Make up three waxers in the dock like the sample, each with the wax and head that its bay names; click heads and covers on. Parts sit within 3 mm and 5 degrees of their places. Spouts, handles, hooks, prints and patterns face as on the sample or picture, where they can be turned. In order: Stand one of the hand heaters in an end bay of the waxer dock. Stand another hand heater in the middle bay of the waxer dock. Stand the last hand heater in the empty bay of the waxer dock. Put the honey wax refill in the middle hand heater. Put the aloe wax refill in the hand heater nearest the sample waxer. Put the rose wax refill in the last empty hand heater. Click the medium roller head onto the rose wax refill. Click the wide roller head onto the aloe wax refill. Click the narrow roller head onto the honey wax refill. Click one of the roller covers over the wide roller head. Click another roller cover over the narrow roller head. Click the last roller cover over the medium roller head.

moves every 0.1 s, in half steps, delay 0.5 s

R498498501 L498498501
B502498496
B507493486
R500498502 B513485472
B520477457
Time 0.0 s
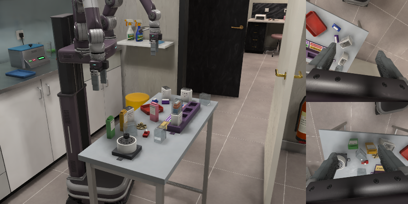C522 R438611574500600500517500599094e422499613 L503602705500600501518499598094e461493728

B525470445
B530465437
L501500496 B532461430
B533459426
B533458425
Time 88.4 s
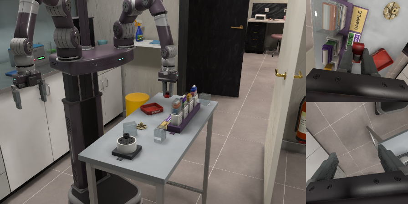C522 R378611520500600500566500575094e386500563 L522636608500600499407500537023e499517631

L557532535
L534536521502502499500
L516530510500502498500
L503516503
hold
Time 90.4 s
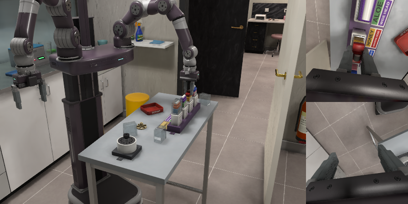C522 R378611520500600500566500575094e386500563 L550642628501600500410501543023e517525645

L499526504
L499530504
L499536506
L499540506
L506502500
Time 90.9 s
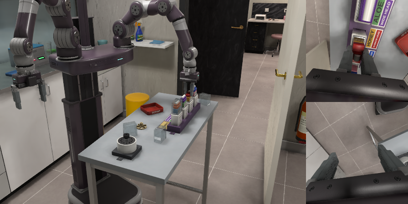C522 R378611520500600500566500575094e386500562 L550643628501600500409501543023e518526644

R508498500
hold
L500504502
hold
L500498502500500500500
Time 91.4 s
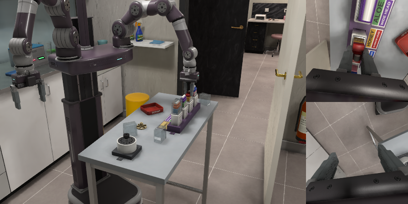C522 R377611520500600500566500575094e386500562 L550643628501600500410501543023e518527644

hold
hold
hold
hold
L499498504500500500536
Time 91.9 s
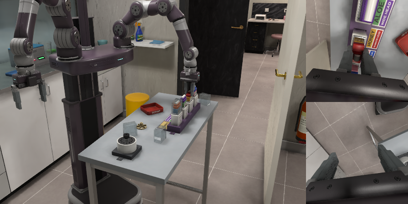C522 R378611520500600500566500575094e386501562 L551643627501600500409500542023e518527644

L500498502500500500500
hold
hold
hold
L499486504498500500500
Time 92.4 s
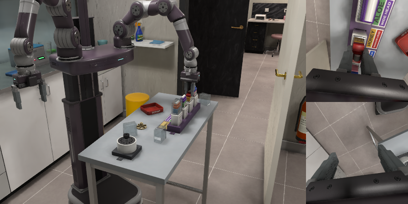C522 R378611520500600500566500575094e386500562 L551643627500600500409500543023e518527644

L497470503
L487452495500506500500
L473438483500512500500
L451442465500516500500
L430458451500520502500
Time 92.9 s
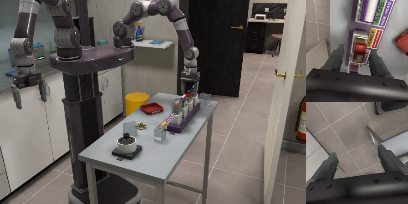C522 R378611520500600500566500575094e386500562 L551642627500600500410500543059e518526645

L418478442500520502500
L414492439500520502500
L414500439500520502500
L414506441500520502500
L412512440500522502500
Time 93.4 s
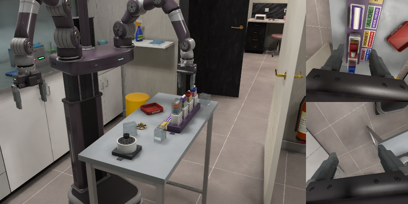C522 R378611520500600500566500575094e386500562 L544630622501600500414501551059e511516644

L414516441500522502500
L414518439498520500500
L416522439498520500500
L416526441498522501500
L418528442500522502500
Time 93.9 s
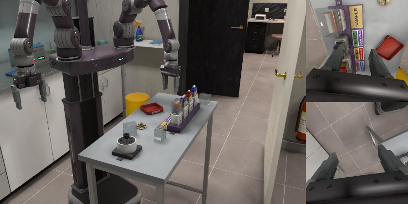C522 R378611520500600500566500575094e386500562 L521629605500600500425500566059e498512634

L418532442500520502500
L418534442498520501500
L420538442498520501500
L423544445498520501500
L433548454498520501500
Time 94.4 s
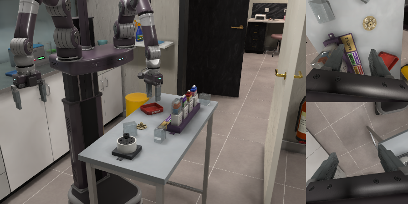C522 R378611520500600500566500575094e386500562 L499635589501600500439500579059e485516622

L447546464498516501500
L465540477500512500500
L482532489500508500500
L493518496
L498506500498502501500
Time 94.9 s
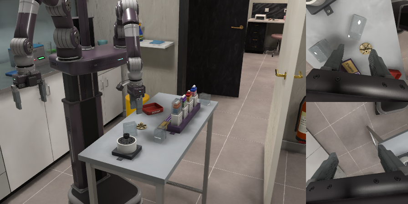C522 R378611520500600500566500575094e386500563 L479645573501600500454500589059e472527610

hold
hold
L500514500498500500500
L502530499
L502540500
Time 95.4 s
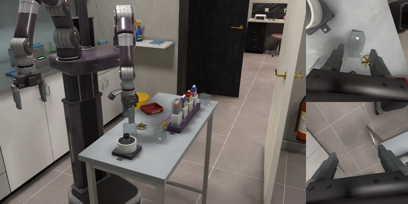C522 R378611520500600500566500575094e386500563 L472653568501600501462499592059e467537605

L501542502
L500534502
L500522502
L500510502
hold
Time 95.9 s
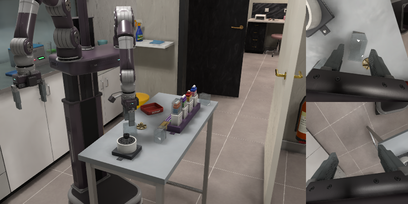C522 R378611520500600500566500575094e386500563 L473658568500600500462500593059e467540605

hold
hold
L501498504498500500469
hold
L500498502500500500500
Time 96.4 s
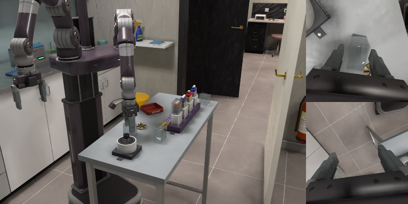C522 R378611520500600500566500575094e386500563 L473665568500600500462500593059e467547603

hold
L500488502
L501472504500498500500
L506450508500492500500
L515430512500486500500
L530420520502482500500
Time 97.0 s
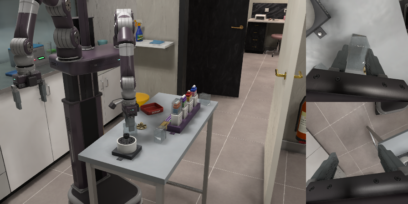C522 R378611520500600500566500575094e386500563 L473665568501600499462501593041e467547603

L544418530502478500500
L557420535500478500500
L566424540500478500500
L574430544502476500500
L577438546502476500500
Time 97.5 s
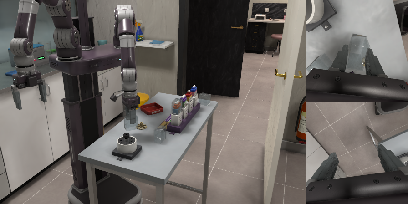C522 R378611520500600500566500575094e386500563 L475653569501600499456501590041e468538605

L578444549502478500500
L582448550500478498500
L584454550500478498500
L586458551502478500500
L588464551502478500500
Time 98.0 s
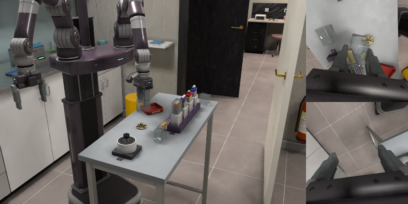C522 R378611520500600500566500575094e386500563 L491634578500600499438501579041e477520616

L591470554500476498500
L593478555500476498500
L593486555500478498500
L584500550500480498500
L570518543500482498500
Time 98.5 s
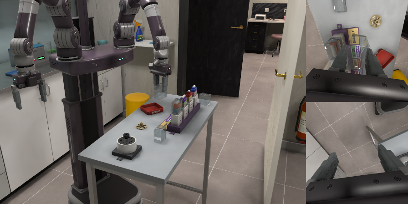C522 R378611520500600500566500575094e386500562 L513621591499600499424500565041e488511627

L550528531502486499500
L527530517502490499500
L510522509500494498500
hold
hold
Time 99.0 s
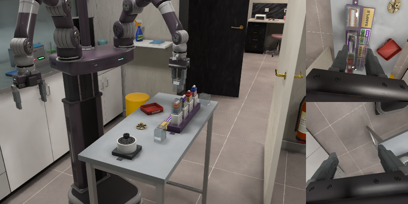C522 R378611520500600500566500575094e386500562 L535619604500600499412500548041e499510637

hold
hold
L501508502500498502500
L503518503500496502500
L501532502
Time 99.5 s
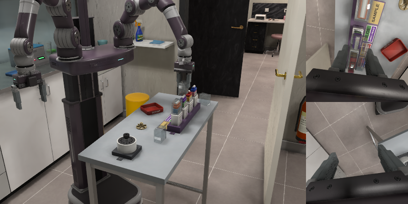C522 R378611520500600500566500575094e386500562 L541624607501600500410501543041e505514637

L501540502
L499548504
L499546504
L499536504
L500524502498500500500
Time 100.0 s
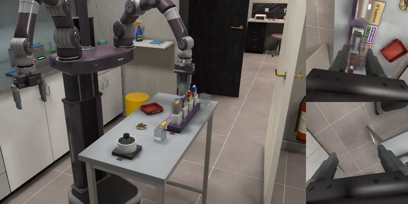C522 R378611520500600500566500575094e386500562 L541627607500600500409500541041e506516637

hold
hold
hold
hold
L500500502
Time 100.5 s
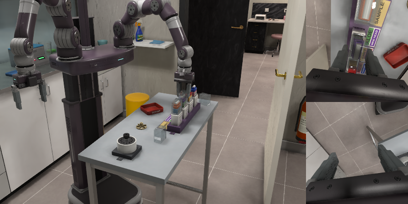C522 R378611520500600500566500575094e386500562 L541638607500600500409500541041e509524634

L500504502
L499508504500502498500
L499508504
L500508502
L500510502
L500512502
